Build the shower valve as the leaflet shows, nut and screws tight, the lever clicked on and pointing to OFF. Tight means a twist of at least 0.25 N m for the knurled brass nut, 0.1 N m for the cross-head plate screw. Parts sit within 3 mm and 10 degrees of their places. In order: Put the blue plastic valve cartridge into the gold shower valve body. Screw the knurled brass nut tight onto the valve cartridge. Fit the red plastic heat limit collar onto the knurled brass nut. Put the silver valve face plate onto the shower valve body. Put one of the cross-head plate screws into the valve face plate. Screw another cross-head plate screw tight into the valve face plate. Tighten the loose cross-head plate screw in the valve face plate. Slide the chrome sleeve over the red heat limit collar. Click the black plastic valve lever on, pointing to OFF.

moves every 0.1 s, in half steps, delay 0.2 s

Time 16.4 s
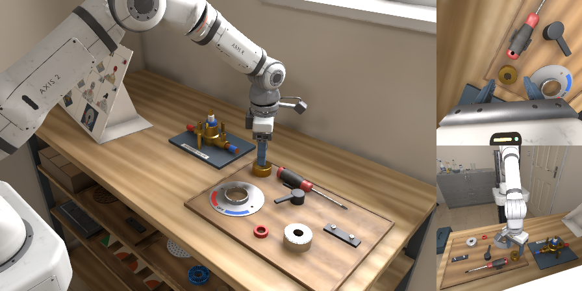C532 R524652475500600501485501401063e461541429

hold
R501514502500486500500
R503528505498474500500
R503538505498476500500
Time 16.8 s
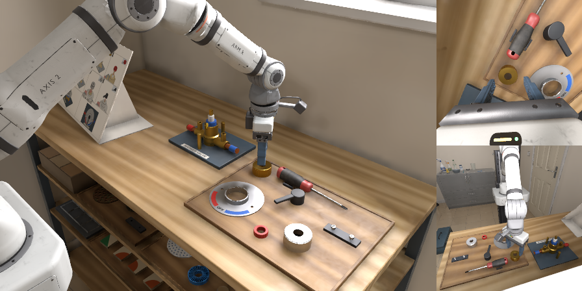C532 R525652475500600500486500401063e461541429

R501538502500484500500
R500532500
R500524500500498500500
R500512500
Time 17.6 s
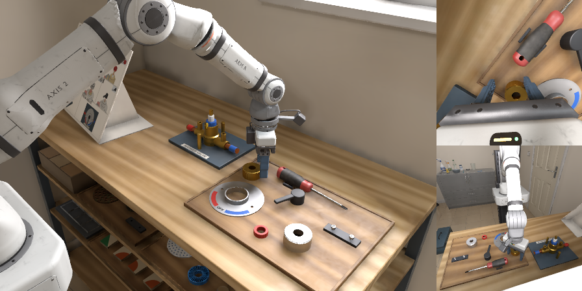C532 R525662476500600500502500400063e464547432

R500476500
R496454499500502500500
R476456490502514500500
R459476481502526500500
R465508483500524500500
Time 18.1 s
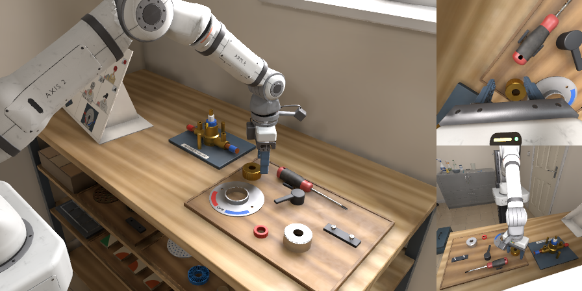C532 R524656476500600500500500400063e462542430

R480534489500516500500
R493542496500508502500
R499530498
R500514500
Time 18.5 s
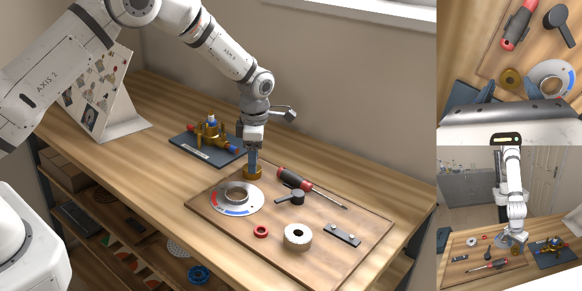C532 R518658473500600500486500401063e460540430

hold
hold
hold
R500498500500500500460
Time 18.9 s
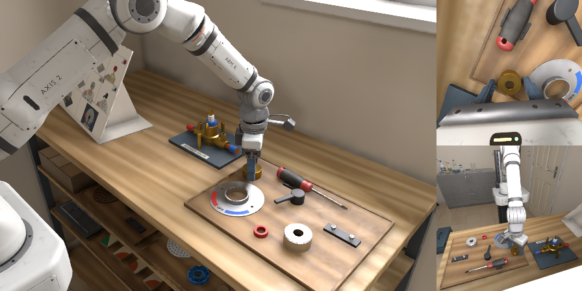C532 R518662473500600500485500401063e461542430

R500500500500500500460
R500500500500500500460
R500500500500500500460
R500500500500500500490
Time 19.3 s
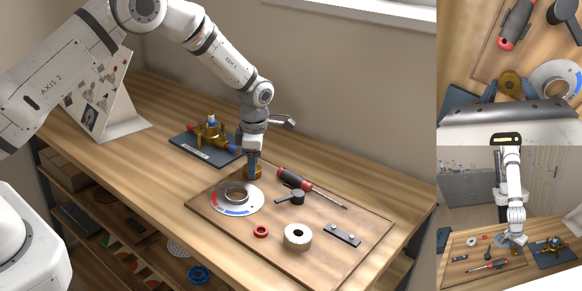C532 R518662473500600500485500401050e461542430

R500500498500500500490
R500486500500500500490
R500462500500500498500
R498440518503494497500
R496428547503482495500
R497430578504470493500
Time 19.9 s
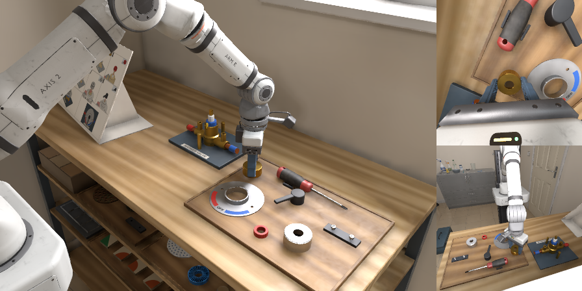C532 R518659473500600500485500401049e460540430

R495438600504462493500
R487446608504456493500
R473450607503454495500
R454448593501456496500
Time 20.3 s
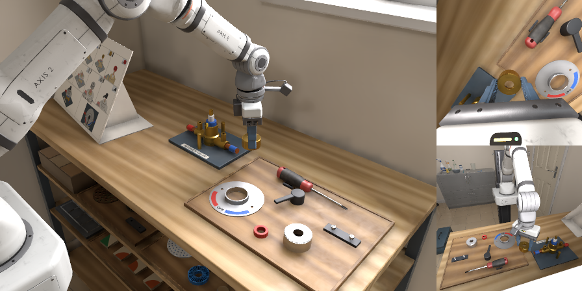C532 R517643490505600504508504400049e453538435

R432448574499458498500
R420452554498460501500
R417460535495462505500
R424482522492470506500
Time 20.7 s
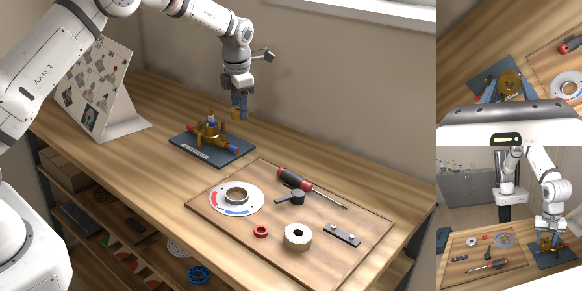C532 R508634507506600506537503407049e448537440

R436506517492478506500
R458526512493486504500
R483538504497494503500
R496538501
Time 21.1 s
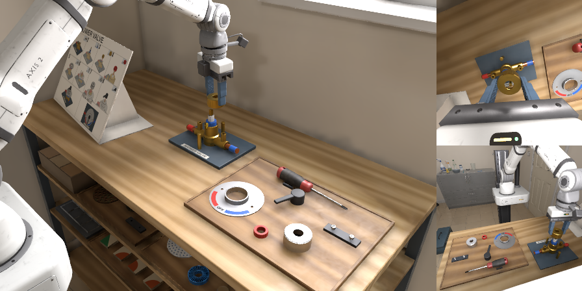C532 R492630513501600502557501418049e440534443

R500530498
R500518500
hold
hold
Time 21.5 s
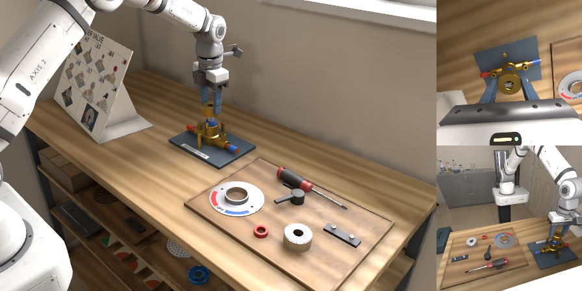C532 R490637514499600500559501419049e441537446

hold
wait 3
R498500500
R498504500
R500508500
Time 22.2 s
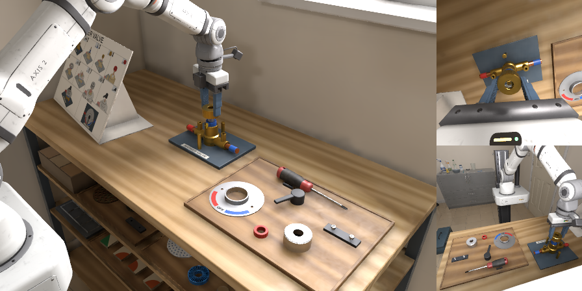C532 R490638514500600500559501419049e441537446

R500510500
R500512500
R500512500
R500510500
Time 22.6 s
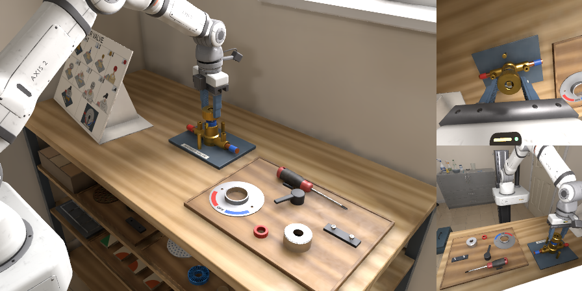C532 R490640514500600500559501419049e441538446

R500510498
R500512498
R500512500
R500510500
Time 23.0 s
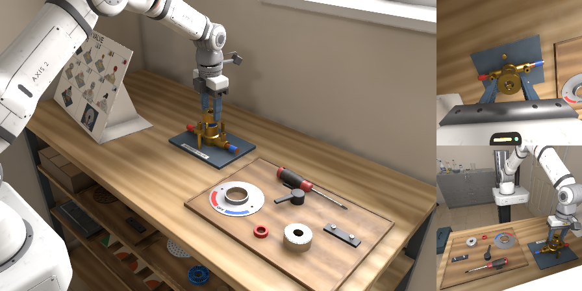C532 R490642514500600500559501419049e442539447

R498510500
R498510500
R500510500
R500508500
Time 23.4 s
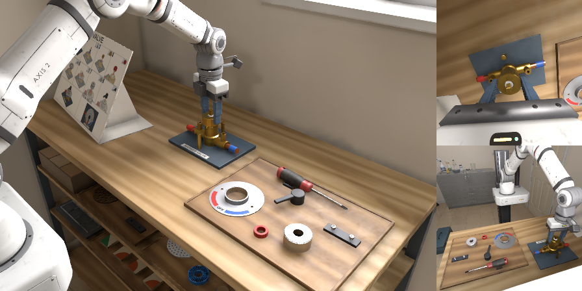C532 R490645514500600500559501419049e442540448

R500506500
R500504498
R499506498
hold
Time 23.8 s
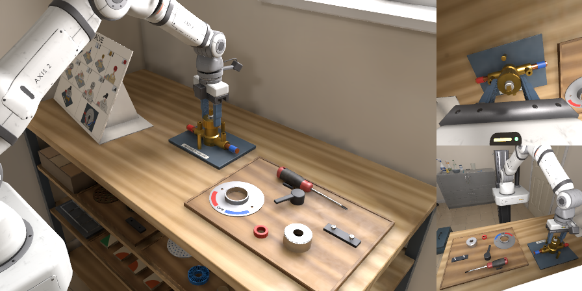C532 R490647514500600500559501419050e442541448

hold
R499504498500530500500
R499500498500562502500
R499500498500590502500
R498500500500608502500
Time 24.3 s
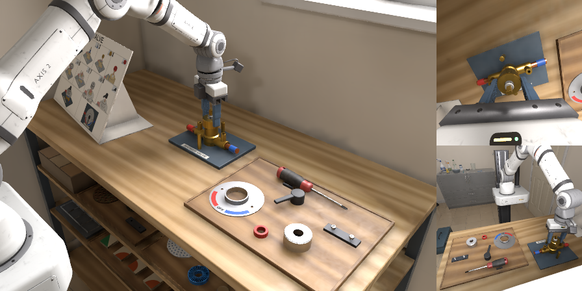C532 R490647514500600500540500409049e442541448

R498500500501616502500
R498500500501618502500
R498500500501618502500
R500500500503618503500
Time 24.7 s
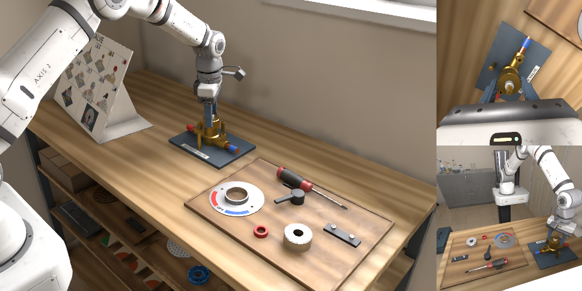C532 R490647514500600500471500404049e442541448

R500500500503618503500
R500500500501618502500
R500500500501618502500
R500500500501618502500
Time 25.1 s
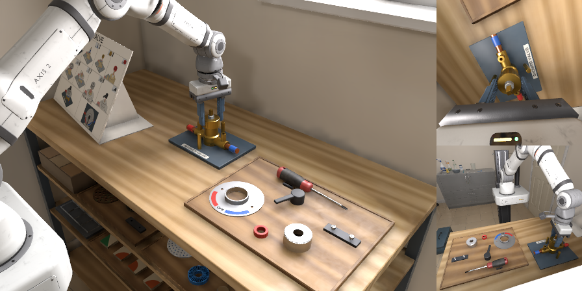C532 R490647514500600500408500460049e442541448

R500500500501618502500
R500500500501618502500
R502500500503618503500
R502500500503618503500
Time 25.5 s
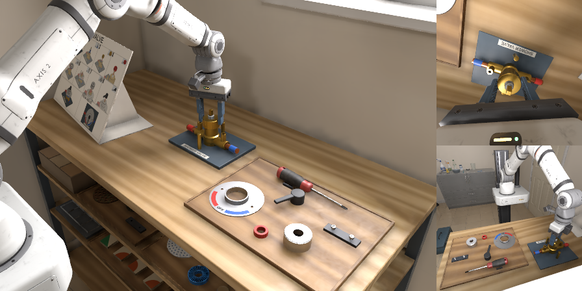C532 R490647514501600500410501544049e442541448

R502500500503618503500
R502500500503618503500
R502500500505618503500
R502500500506618501500
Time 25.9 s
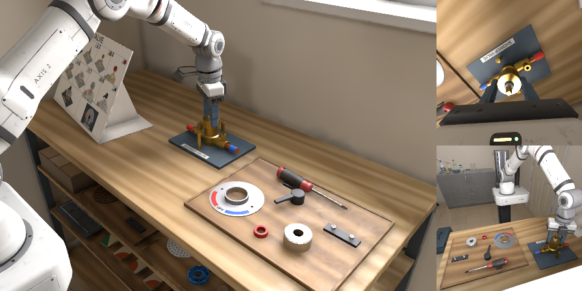C532 R490647514501600498475502597049e442541449

R502500500504618501500
R502500499504618499500
R502500499504618499500
R500500498504618499500
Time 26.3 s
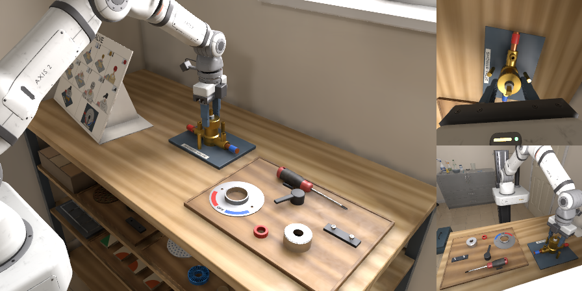C532 R490647514500600498558502582049e443542449

R500500498502618499500
R500500498502614500500
R500500498500596500500
R500500498500572500500
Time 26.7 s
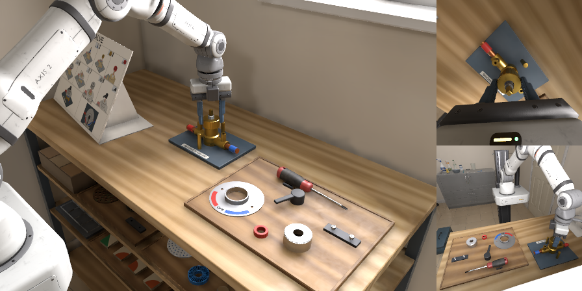C532 R490647514499600500600501499049e443542448

R500500498500540500500
R500500498500514500500
hold
hold
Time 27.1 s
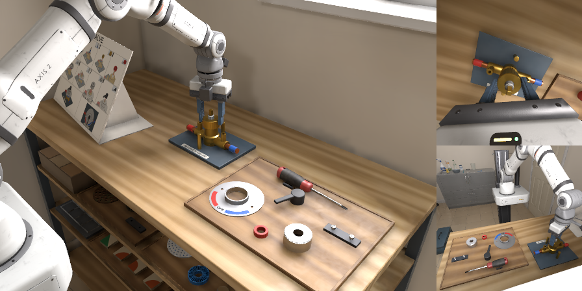C532 R490647514500600500594500466049e443541448

R500500498500498500510
R500500498500492500500
R500500498500468500500
R500500500500440498500
R498500501500412498500
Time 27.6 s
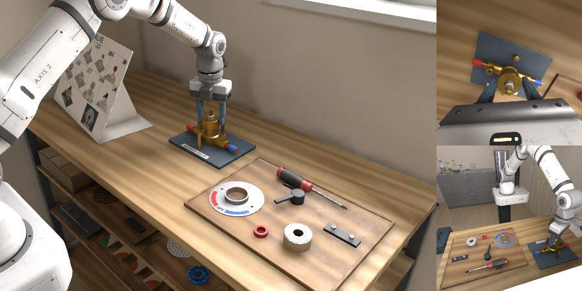C532 R490647514500600500595500470059e443541448

R498498501499392498500
R500498500498384500500
R500500500498382500500
R500500498500382498500
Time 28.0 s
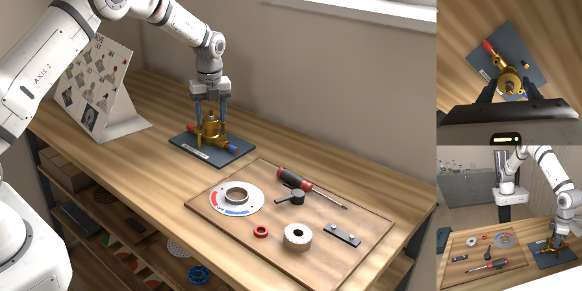C532 R490647514500600500593500536059e442541448

R500500500500382498500
R500498500498382500500
R500500500498382500500
R500500500500382498500
